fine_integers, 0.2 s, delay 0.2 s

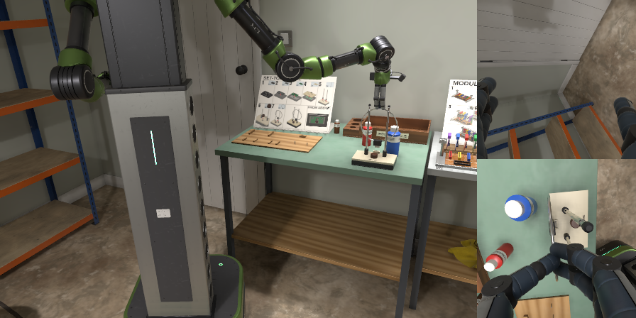R 200 -824 971, -4 -1 -100, -89 45 3, 0, tips 0 -5 142, 12 2 145, -12 2 144. L 315 221 960, 87 0 -50, -50 0 -87, 126, tips 0 75 145, 12 -74 147, -12 -74 147. Base. Camera -1282 -335 1367, 93 6 -37, 4 -100 -6
20002,-82384,97080,16364,-26423,-196,0,0,-467,14176,1151,160,14505,-1152,170,14421,31542,22149,95955,-15829,15848,-9140,12610,0,7513,14546,1152,-7402,14657,-1151,-7402,14657,0,0,0

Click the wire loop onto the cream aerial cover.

19431,-82119,96219,16355,-26319,-364,0,0,2291,12122,1152,-2446,12806,-1152,-2130,12924,31560,22155,95950,-15823,15847,-9141,12610,0,7519,14543,1151,-7410,14652,-1151,-7410,14652,-2,1,-1
